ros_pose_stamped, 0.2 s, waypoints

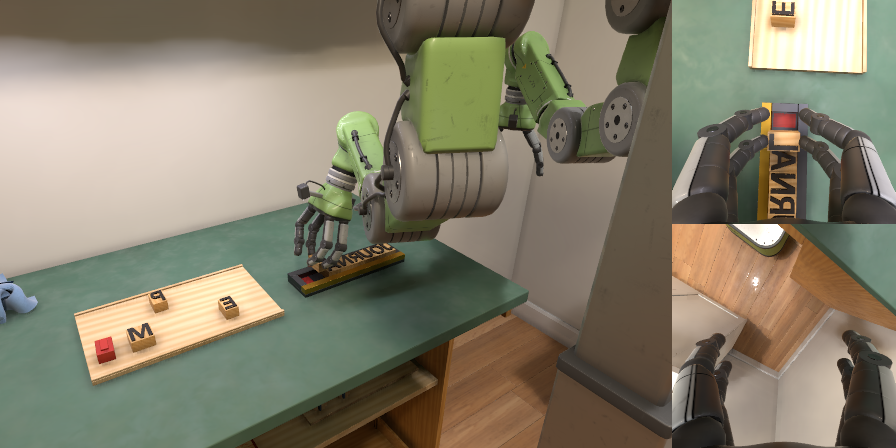R 433 -405 170, 0 1 -100, 82 57 0, 126, tips 18 -74 147, 18 74 147, -18 74 147, -18 -74 147. L 467 122 68, -1 43 -90, 100 1 0, 32, tips 18 24 147, 18 -24 146, -18 -25 147, -18 26 147. Base. Camera -263 550 552, 75 -50 -44, -55 -83 0
right_pose: {position: {x: 0.4330, y: -0.4054, z: 0.1702}, orientation: {x: -0.463, y: -0.886, z: -0.003, w: 0.001}}
right_gripper: {position: 0.1261}
right_thumb: {thumb_x: 0.0184, thumb_y: -0.0738, thumb_z: 0.1467}
right_index: {index_x: 0.0184, index_y: 0.0737, index_z: 0.1467}
right_middle: {middle_x: -0.0184, middle_y: 0.0737, middle_z: 0.1467}
right_ring: {ring_x: -0.0184, ring_y: -0.0737, ring_z: 0.1467}
left_pose: {position: {x: 0.4668, y: 0.1223, z: 0.0677}, orientation: {x: -0.686, y: -0.694, z: -0.154, w: 0.157}}
left_gripper: {position: 0.0321}
left_thumb: {thumb_x: 0.0184, thumb_y: 0.0241, thumb_z: 0.1465}
left_index: {index_x: 0.0184, index_y: -0.0240, index_z: 0.1463}
left_middle: {middle_x: -0.0184, middle_y: -0.0255, middle_z: 0.1467}
left_ring: {ring_x: -0.0184, ring_y: 0.0256, ring_z: 0.1466}
base: {forward: 0.0000, left: 0.0000, turn_left: 0.000}

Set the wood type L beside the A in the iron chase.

right_pose: {position: {x: 0.4330, y: -0.4055, z: 0.1702}, orientation: {x: -0.463, y: -0.886, z: -0.002, w: 0.001}}
left_pose: {position: {x: 0.4672, y: 0.1224, z: 0.0671}, orientation: {x: -0.686, y: -0.694, z: -0.154, w: 0.157}}
left_gripper: {position: 0.0323}
left_thumb: {thumb_x: 0.0184, thumb_y: 0.0243, thumb_z: 0.1465}
left_index: {index_x: 0.0184, index_y: -0.0244, index_z: 0.1461}
left_middle: {middle_x: -0.0184, middle_y: -0.0115, middle_z: 0.1427}
left_ring: {ring_x: -0.0184, ring_y: 0.0111, ring_z: 0.1426}
